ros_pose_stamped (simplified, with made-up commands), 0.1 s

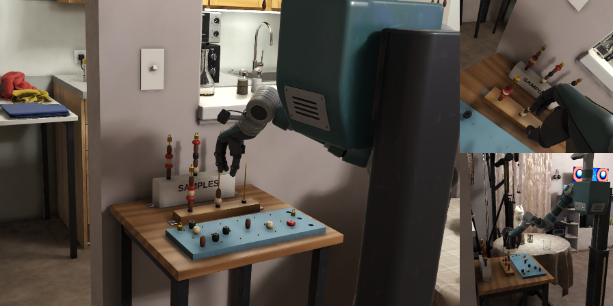R 549 -63 154, 5 0 -100, 100 7 5, 25, tips 15 27 124, 24 67 126, 7 67 126, -10 40 66, -21 39 60. Base. Camera -636 639 574, 83 -49 -26, -50 -87 5
pose: {position: {x: 0.5494, y: -0.0633, z: 0.1536}, orientation: {x: 0.680, y: 0.733, z: 0.018, w: 0.018}}
gripper: {position: 0.0246}
thumb: {thumb_x: 0.0147, thumb_y: 0.0272, thumb_z: 0.1244}
index: {index_x: 0.0236, index_y: 0.0669, index_z: 0.1258}
middle: {middle_x: 0.0068, middle_y: 0.0667, middle_z: 0.1256}
ring: {ring_x: -0.0097, ring_y: 0.0402, ring_z: 0.0660}
little: {little_x: -0.0211, little_y: 0.0389, little_z: 0.0596}
base: {forward: 0.0000, left: 0.0000, turn_left: 0.000}

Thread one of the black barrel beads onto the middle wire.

pose: {position: {x: 0.5119, y: -0.0424, z: 0.1220}, orientation: {x: 0.664, y: 0.747, z: 0.019, w: 0.018}}
thumb: {thumb_x: 0.0149, thumb_y: 0.0272, thumb_z: 0.1244}
ring: {ring_x: -0.0098, ring_y: 0.0402, ring_z: 0.0652}
little: {little_x: -0.0212, little_y: 0.0393, little_z: 0.0593}
base: {forward: 0.0000, left: -0.0001, turn_left: 0.000}
